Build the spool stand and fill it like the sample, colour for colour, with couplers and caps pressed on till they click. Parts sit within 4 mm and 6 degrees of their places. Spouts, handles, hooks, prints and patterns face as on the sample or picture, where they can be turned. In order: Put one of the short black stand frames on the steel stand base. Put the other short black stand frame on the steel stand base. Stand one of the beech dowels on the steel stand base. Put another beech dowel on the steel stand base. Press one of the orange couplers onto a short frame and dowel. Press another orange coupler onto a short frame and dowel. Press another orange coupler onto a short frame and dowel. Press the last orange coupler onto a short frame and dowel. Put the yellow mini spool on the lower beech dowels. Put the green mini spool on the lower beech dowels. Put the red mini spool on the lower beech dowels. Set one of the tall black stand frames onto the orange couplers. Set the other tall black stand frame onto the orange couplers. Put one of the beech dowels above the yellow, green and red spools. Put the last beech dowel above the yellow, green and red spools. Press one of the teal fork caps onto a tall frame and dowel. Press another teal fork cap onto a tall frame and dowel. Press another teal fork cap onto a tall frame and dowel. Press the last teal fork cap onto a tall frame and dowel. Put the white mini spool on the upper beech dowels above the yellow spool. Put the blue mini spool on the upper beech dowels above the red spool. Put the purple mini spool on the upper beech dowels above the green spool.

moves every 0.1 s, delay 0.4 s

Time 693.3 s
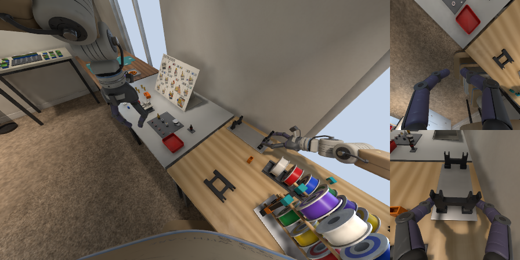C549 R602639361448557564578500563081t500452646i500549646e629565268 L451578331500600500600500496020t500519646i500482647e414493291

R498499499
hold
hold
hold
hold
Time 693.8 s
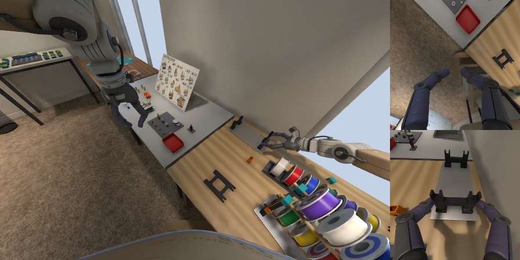C549 R602640361448557563577499564081t500452646i500549646e629565269 L451578331500600500600500496020t500519646i500482647e414493291

hold
R500497498
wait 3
R498499499
R499500499500501500500
R499501499
R499502499
R499503499
R499504498
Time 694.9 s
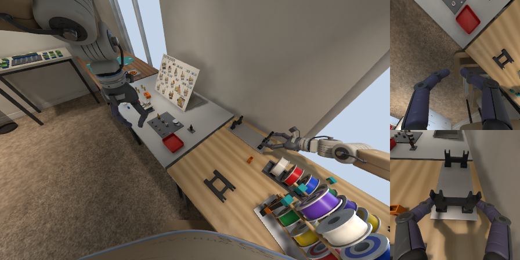C549 R602640361448557563577499564081t500452646i500549646e629565269 L451578331500600500600500496020t500519646i500482647e414493291

R499504498
R499504499
R499503499
R499503499
hold
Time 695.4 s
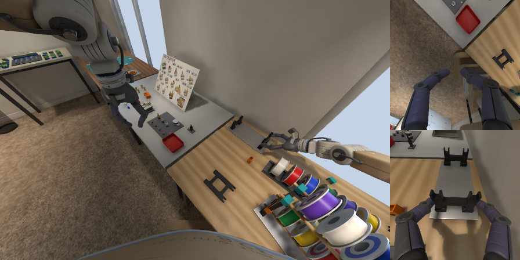C549 R602642361449557564578499563081t500452646i500549646e627567269 L451578331500600500600500496020t500519646i500482647e414493291

R499499498
hold
hold
R499499499t500532495i500452489
Rt500511500i500483500
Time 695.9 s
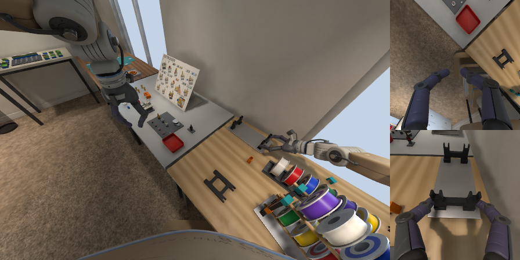C549 R602645361448557564578500563081t500452646i500549646e626569270 L451578331500600500600500496020t500519646i500482647e414493291

Rt500499500i500501500
Rt500497500i500503500
Rt500495500i500504500
Rt500487500i500512500
R499497499500500500500t500489500i500510500
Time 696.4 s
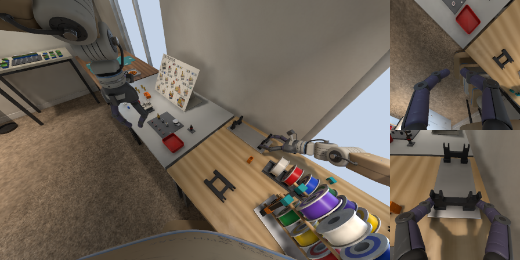C549 R602645361448557564578500563082t500451646i500549647e626569270 L451578331500600500600500496020t500519646i500482647e414493291

Rt500494500i500506500
Ri500501500
Rt500501500
hold
hold
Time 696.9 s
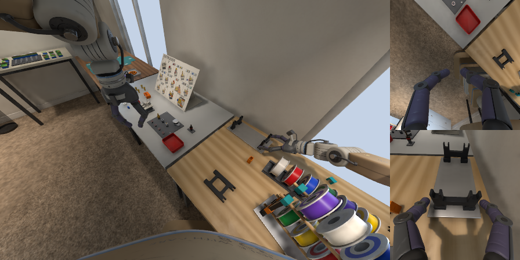C549 R602645361449557564578500563105t500438646i500560647e626569270 L451578331500600500600500496020t500519646i500482647e414493291

R499498498
R502495494
R505489491500499499500
R506481488502496494500
R505473487504492487500
R498466490506484477500
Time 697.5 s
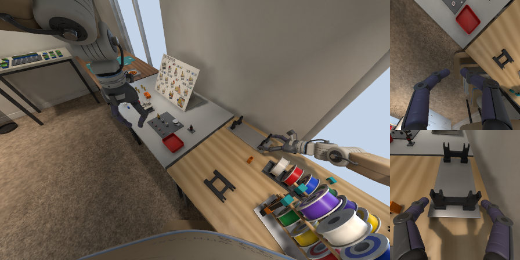C549 R603645361448557564578500563107t500438646i500562647e626569270 L451578331500600500600500496020t500519646i500482647e414493291

R490461493508476468500
R484459493509471465500
R481458490508469466500
R480460487506467467500
R478461485505465468500e494468513
